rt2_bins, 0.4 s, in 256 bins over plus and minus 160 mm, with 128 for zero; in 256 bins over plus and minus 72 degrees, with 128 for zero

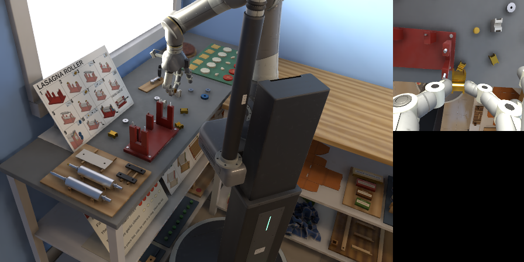R 397 186 1064, 2 -3 -100, 68 -73 4, 14, tips 0 -21 175, 30 99 175, 0 17 177, -30 99 175. Base. Camera -822 657 1870, 71 -35 -62, -38 -92 8

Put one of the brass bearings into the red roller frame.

0 122 148 99 128 128 126 255 128 128 128 128 128 128 128 128 128 128 128 128 128 128 128
